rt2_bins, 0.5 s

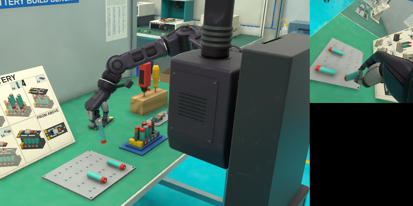R 472 -49 124, -11 -6 -99, 21 97 -8, 5, tips 12 27 105, 13 53 106, 6 37 54, -8 34 49, -18 34 44. Base. Camera -317 674 605, 58 -74 -35, -78 -62 3

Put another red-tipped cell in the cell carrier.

0 124 47 144 113 132 73 255 128 128 128 128 128 128 128 128 128 128 128 128 128 129 127 128 128 128
